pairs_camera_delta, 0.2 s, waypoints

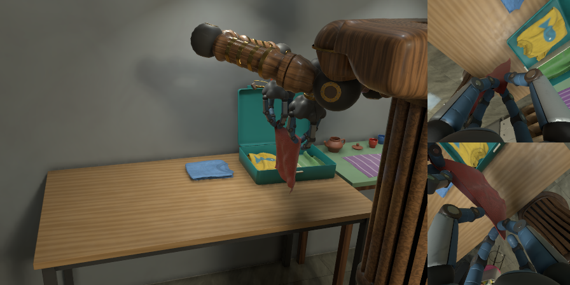R 319 -12 1550, -13 83 55, 26 56 -78, 78, tips 0 -55 179, 9 -1 178, 0 43 179, -10 -1 178. L 262 -82 1722, -1 95 31, -29 -30 91, 39, tips 0 30 179, 10 0 178, 1 -28 179, -9 0 178. Base. Camera 872, 3 -93 -37

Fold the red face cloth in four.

R: position x=+0 y=+0 z=-8 rotation rx=+0.4 ry=-0.8 rz=+0.0 grip=+1 index index_x=-7 index_y=+1 index_z=-3 middle middle_x=+0 middle_y=+0 middle_z=+0 ring ring_x=+7 ring_y=+1 ring_z=-4 | L: position x=-1 y=-1 z=-8 rotation rx=+0.4 ry=+0.8 rz=-0.2 grip=-1 index index_x=-7 index_y=+0 index_z=-4 middle middle_x=+0 middle_y=+1 middle_z=+0 ring ring_x=+4 ring_y=+0 ring_z=-2 | base forward=-76 left=+30 turn_left=-0.1
